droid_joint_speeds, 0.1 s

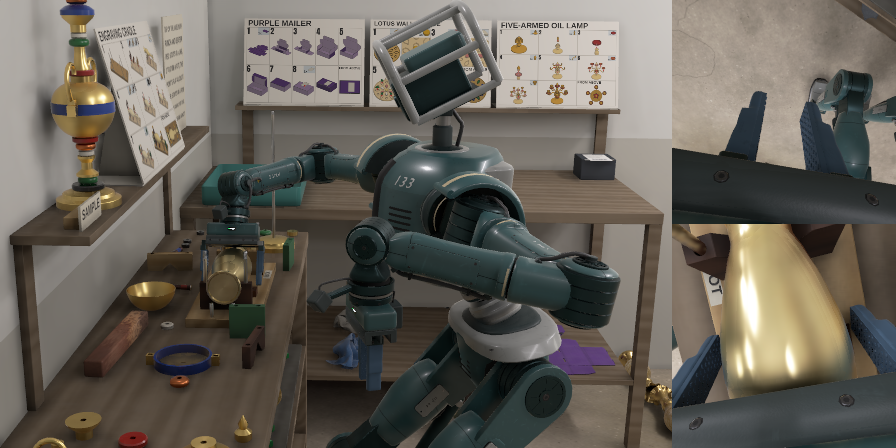R joints 69 75 -72 118 -82 69 -36, 403 -256 810, 11 41 -91, 97 -26 0, 106. L joints 106 100 -96 131 -85 100 -148, 279 401 862, -1 1 -100, 1 -100 -1, 30. Torso joints 256. Base. Camera 621 1588 1420, -23 -94 -25, -97 23 1

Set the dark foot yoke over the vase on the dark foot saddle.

[0.07, 0.01, 0.06, 0.02, 0.06, 0.10, 0.04, 0.03, 0.00, 0.00, 0.00, 0.00, 0.00, 0.00, 0.00, 0.72, 0.000, 0.000, 0.000, 0.00]
